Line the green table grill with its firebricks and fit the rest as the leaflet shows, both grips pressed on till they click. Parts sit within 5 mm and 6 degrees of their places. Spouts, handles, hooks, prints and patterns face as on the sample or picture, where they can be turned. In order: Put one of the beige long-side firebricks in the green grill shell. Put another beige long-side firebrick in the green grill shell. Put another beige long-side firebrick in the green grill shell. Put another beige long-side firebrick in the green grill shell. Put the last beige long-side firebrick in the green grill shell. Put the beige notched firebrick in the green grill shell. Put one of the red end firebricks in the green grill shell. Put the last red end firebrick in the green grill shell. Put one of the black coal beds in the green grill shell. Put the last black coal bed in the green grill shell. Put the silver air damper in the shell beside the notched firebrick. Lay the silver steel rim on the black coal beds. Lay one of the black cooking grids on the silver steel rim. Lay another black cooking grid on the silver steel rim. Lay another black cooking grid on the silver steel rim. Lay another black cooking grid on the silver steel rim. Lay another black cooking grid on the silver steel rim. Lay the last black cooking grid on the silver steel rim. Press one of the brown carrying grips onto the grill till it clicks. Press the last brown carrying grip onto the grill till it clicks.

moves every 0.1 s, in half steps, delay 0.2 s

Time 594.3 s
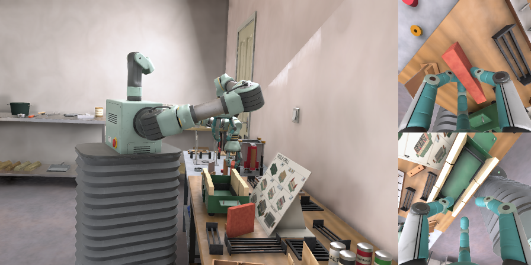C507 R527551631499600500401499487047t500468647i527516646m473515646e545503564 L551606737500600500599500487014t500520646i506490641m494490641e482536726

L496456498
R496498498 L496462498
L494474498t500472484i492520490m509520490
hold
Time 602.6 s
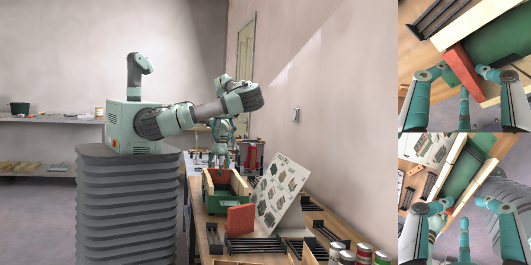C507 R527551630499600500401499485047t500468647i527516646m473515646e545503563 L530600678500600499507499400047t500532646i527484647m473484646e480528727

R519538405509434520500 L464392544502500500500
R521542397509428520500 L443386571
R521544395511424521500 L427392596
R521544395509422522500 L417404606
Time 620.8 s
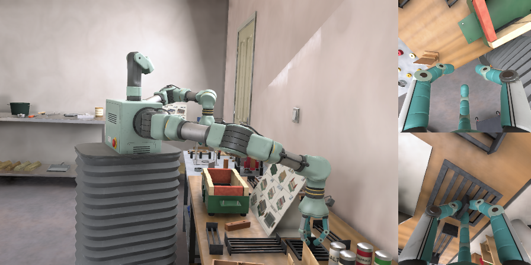C507 R598619523500600500506500400014t500486648i513508647m486508647e530537516 L512569701500600501507501400047t500532646i527484647m473484646e456507744

Ri494496499
Ri494496499
hold
Rt500506498i494495496m507496497
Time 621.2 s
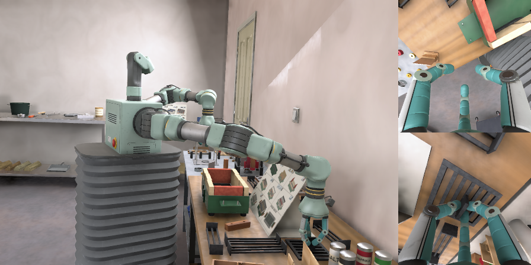C507 R598619522500600500506500400011t500484647i509506647m488507647e530537516 L513569701500600501507501400047t500532646i527484647m473484646e456507744

Rt500516492i483489487m519489488
Rt500524486i474483477m528484479
R498494502t500525484i474482476m525485479
R498482502t500525485m525485479
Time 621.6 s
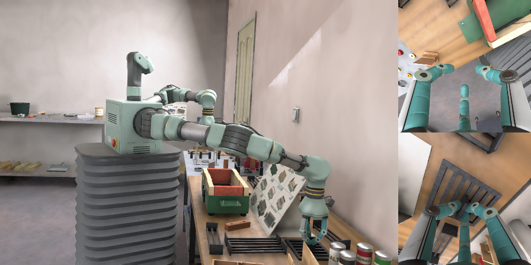C507 R597619522500600500506500400004t500485646i504504646m493505644e530537516 L513569701500600501507501400047t500532646i527484647m473484646e456507744

R496470500
R496458500i475482477
R496454500
R496460502
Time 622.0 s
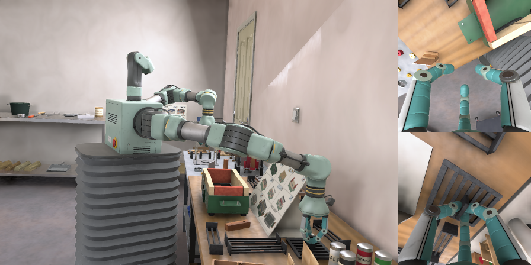C507 R598617522500600500506500400002t500486646i504504645m493505644e530537516 L513569701500600501507501400047t500532646i527484647m473484646e456507744

hold
hold
hold
Ri476481477
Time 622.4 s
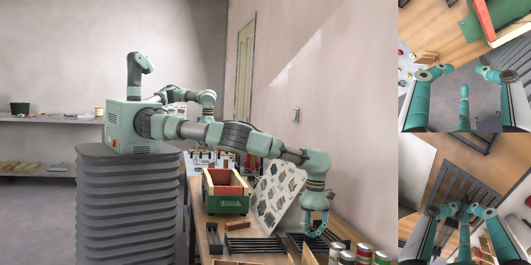C507 R598613522500600500506500400002t500486646i504504645m494505644e529534515 L512569701500600501507501400047t500532646i527484647m473484646e456507744

hold
hold
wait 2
R496492502
hold
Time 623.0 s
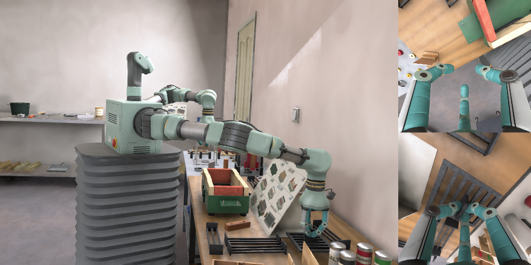C507 R598612523500600500506500400002t500486646i504504645m494504644e529534515 L513569701500600501507501400047t500532646i527484647m473484646e456507744

hold
R496470500t499525485i477480478
R496446500
R496418500
R494402502
R494392502
R496388502
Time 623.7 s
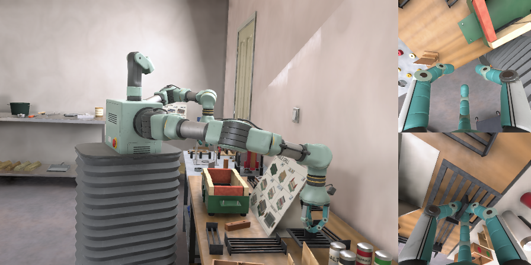C507 R598607522500600500506500400002t500486646i504504645m494504644e528532514 L513569701500600501507501400047t500532646i527484647m473484646e456507744

R496386500
R496386502
R496386502e503452514
R496386502e505450518
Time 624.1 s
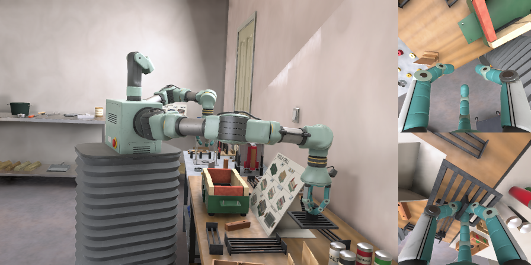C507 R598591522500600500506500400002t500486646i504504645m494504644e527527513 L512569701500600501507501400047t500532646i527484647m473484646e456507744

R496386500e507450522
R496386500t499525484i478480478e509448526
R494388502e511446529
R494388502e512442533
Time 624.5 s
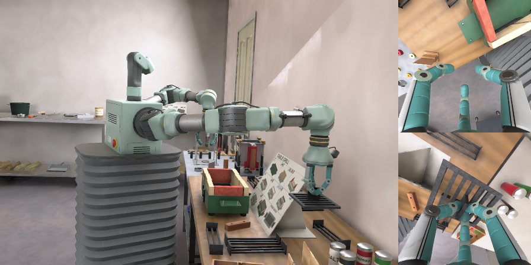C507 R598575522500600500506500400002t500486646i504504645m494504644e527519514 L513569701500600501507501400047t500532646i527484647m473484646e456507744

R496386502
R494386502
R492386506
R487392515
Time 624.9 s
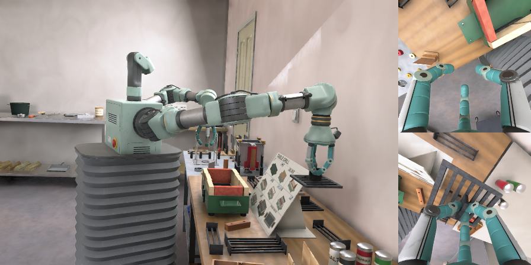C507 R598558522500600500506500400002t500486646i504504645m494504644e528511517 L513569701500600501507501400047t500532646i527484647m473484646e456507744

R470424540
R449464569
R431504596t499525484i479479479
R417532612
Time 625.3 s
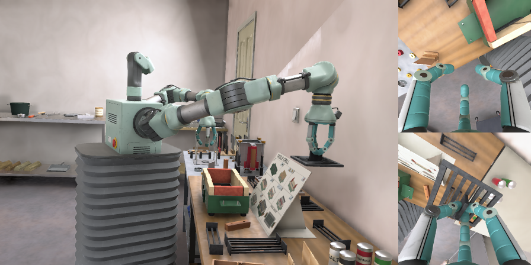C507 R597543524500600501506500400002t500486646i504504645m494504644e528502522 L513569701500600501507501400047t500532646i527484647m473484646e456507744

R412546622
R408554629
R408556633
R406558633
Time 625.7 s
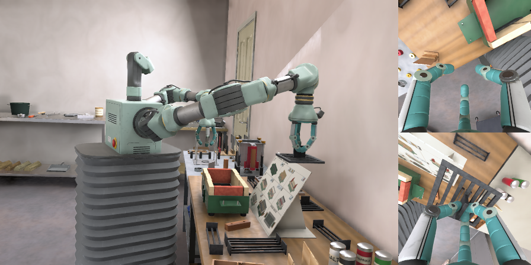C507 R586546540500600500506500400002t500486646i504504645m494504644e523506514 L512569701500600501507501400047t500532646i527484647m473484646e456507744

R406558633t499526484
R406560631t499526484
R406560631t499526484
R406560633504498502500t499526484i479479479
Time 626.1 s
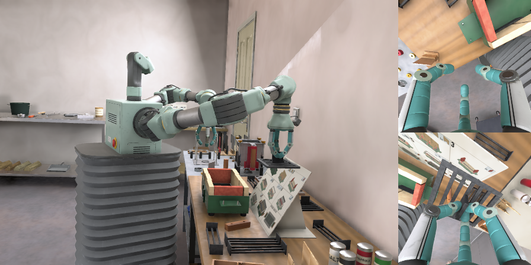C507 R575554557501600499506499400002t500486646i504504645m494504644e523512512 L513569701500600501507501400047t500532646i527484647m473484646e456507744

R406560633t499526483
R406558633t499526483
R406560633t499526483
R406560633t499526483e563508597
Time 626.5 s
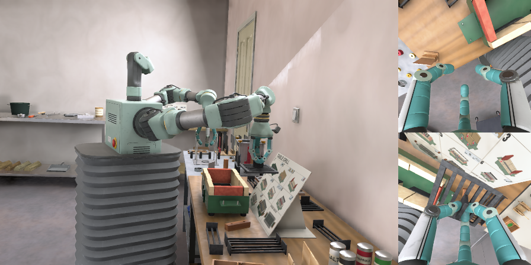C507 R559565580501600500507500400002t500486646i505504646m494504644e528515517 L513569701500600501507501400047t500532646i527484647m473484646e456507744

R408560631t499526483e563510609
R410556629t499526483
R422550614t499526483
R435540593t499526483i480479479
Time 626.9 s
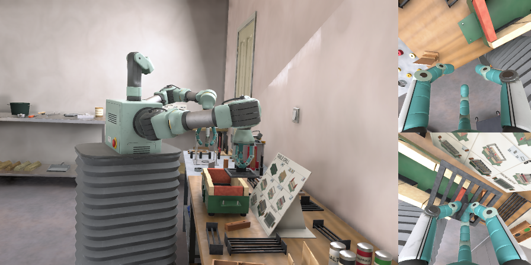C507 R547574597501600500507500400002t500486646i505504646m494504644e537516530 L513569701500600501507501400047t500532646i527484647m473484646e456507744

R453526562t499526483
R472512535t499526483
R487502515t499526483
Rt499526483
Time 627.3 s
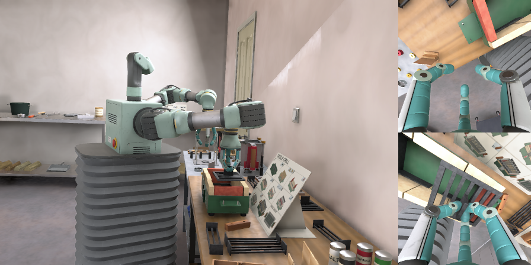C507 R535582615500600500507500400002t500486646i505504646m495504644e545518546 L513569702500600500507501400047t500532646i527484647m473484646e456507744

Rt499526483i480479480
Rt499526483
Rt499526483
Rt498526483
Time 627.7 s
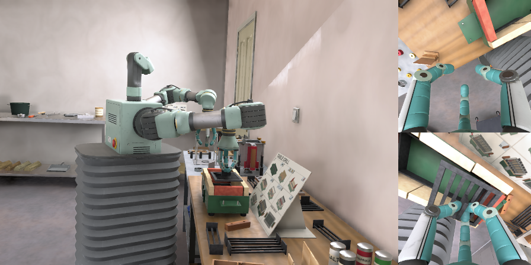C507 R534583617500600501507501400002t500486646i505504646m495504644e546519548 L512569701500600501507501400047t500532646i527484647m473484646e456507744

Rt498526483
R498496498t498526483
Rt498526483
R500496498t498526483
Rt498526483
Rt498526483
Rt498526483
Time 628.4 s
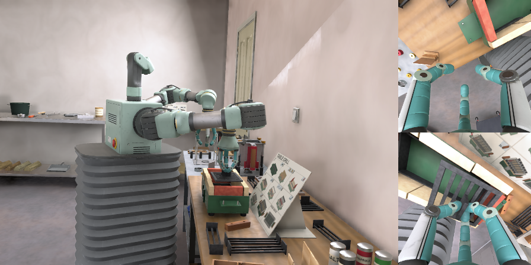C507 R534584617500600501507501400002t500486646i505504646m495504644e545519548 L512569701500600501507501400047t500532646i527484647m473484646e456507744

Rt498526483i481478481
R496496500t498526483
R496504498500504498500t498526483
R494512498502508498500t498526483
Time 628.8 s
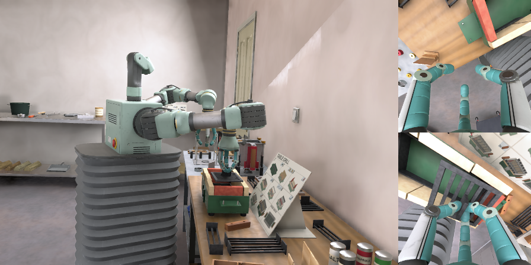C507 R534584617500600501507501400002t500486646i505503646m495504644e545519548 L512569701500600501507501400047t500532646i527484647m473484646e456507744

R494522498502510498500t498526483i480479480
R494526500t498526483
R496520500t498526483
R498508500500502500500t498526483
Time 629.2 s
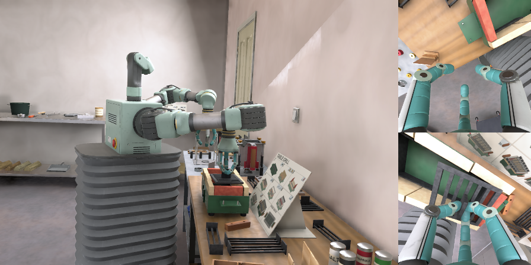C507 R534586617501600501503501400002t500486646i506503646m496505643e546520547 L512569702500600501507501400047t500532646i527484647m473484646e456507744

Rt498526483
Rt498526483
Rt498526483
Rt498526483
R496502498t498526483
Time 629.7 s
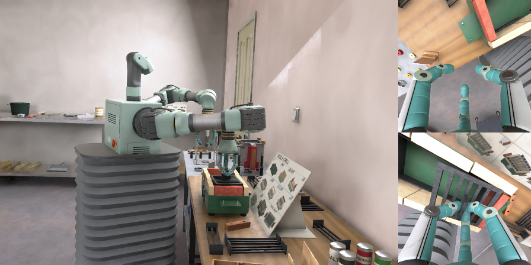C507 R534587617501600502502502400002t500486646i506503646m496505643e546522547 L512569701500600501507501400047t500532646i527484647m473484646e456507744

R496492498t498526483
R498482500t498526483
R498480500t498526483
Rt498526483
Rt498526482
Rt498526482
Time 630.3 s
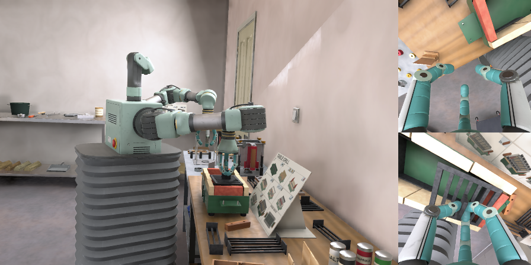C507 R534587617501600501502501400002t500486646i506503646m496505643e546521548 L513569702500600500507501400047t500532646i527484647m473484646e456508744

Rt498527482
Rt498527483
Rt498527483
R498494500500504498500t498527483
R496496500500508498500t498527483
R496496498500512498500t498527482
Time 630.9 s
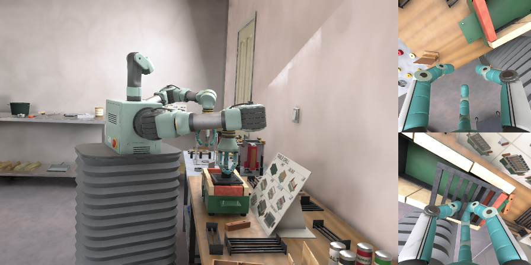C507 R534586617501600501502501400002t500486646i506503646m496505643e546521547 L512569702500600501507501400047t500532646i527484647m473484646e456507744

R496500498500512498500t498527482
R496508498500510498500t498527482
R496516500498508498500t498527482
R496514500t498527482
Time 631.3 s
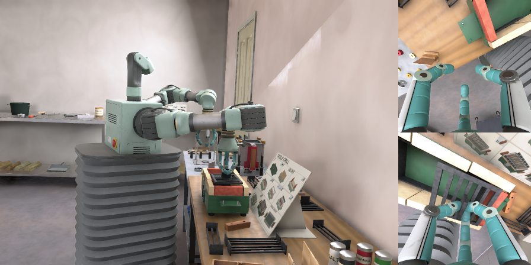C507 R534586617502600501497501400002t500486646i506503646m496505643e546521548 L512569702500600501507501400047t500532646i527484647m473484646e456507744

R498506500500502500500t498527482i479480480
R498500500t498527482
Rt498527482
Rt498527482
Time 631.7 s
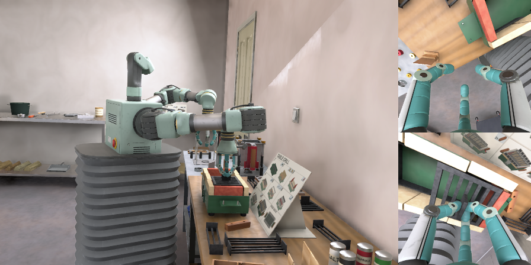C507 R534588617502600500494500400002t500486646i506503646m496505643e546522549 L512569702500600501507501400047t500532646i527484647m473484646e456507744

Rt498527482
R496498500t498527482
R496514500t498527482
R496532500t498527482
R498548500500500498500t498527482
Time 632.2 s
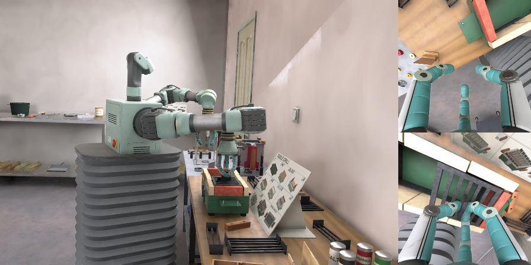C507 R534589617502600501494501400002t500486646i506503646m496505643e546523548 L512569701500600501507501400047t500532646i527484647m473484646e456507744

R498556500t498527482
R498558498t498527482
R496554498t498527482
R496544498t498527482
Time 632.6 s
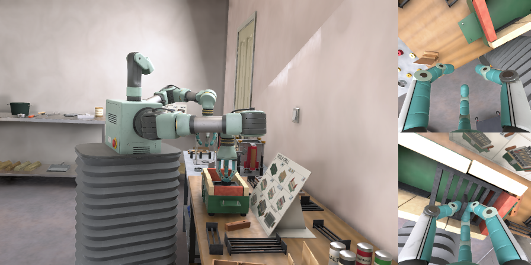C507 R534595617502600501494501400002t500486646i506503646m496505643e547527549 L512569701500600501507501400047t500532646i527484647m473484646e456507744

R496532500t498527482
R498518500t498527482
Rt498527482
R498500500t498527482
